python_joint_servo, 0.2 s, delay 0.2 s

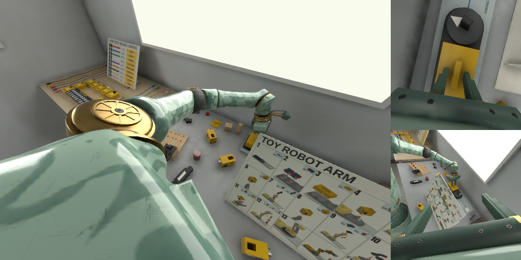R joints 106 58 -45 92 -86 106 -87, 480 -232 557, 22 82 -53, 91 3 42, 110. L joints 73 41 -68 68 -120 82 -67, 625 270 73, 15 -31 -94, -90 -44 0, 32. Torso joints 256. Base. Head 62 47. Camera 140 71 570, 33 60 -73, 88 -48 0
right.servo_j([1.856, 1.017, -0.789, 1.614, -1.506, 1.848, -1.511])
right.gripper.move(0.110)
left.servo_j([1.281, 0.713, -1.186, 1.182, -2.096, 1.437, -1.171])
left.gripper.move(0.032)
torso.move(0.256)
base.move(0.000, 0.000, 0.000)
head.move(1.075, 0.813)

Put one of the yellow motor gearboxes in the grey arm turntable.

right.servo_j([1.854, 1.017, -0.789, 1.614, -1.506, 1.847, -1.511])
left.servo_j([1.282, 0.715, -1.187, 1.183, -2.095, 1.440, -1.169])
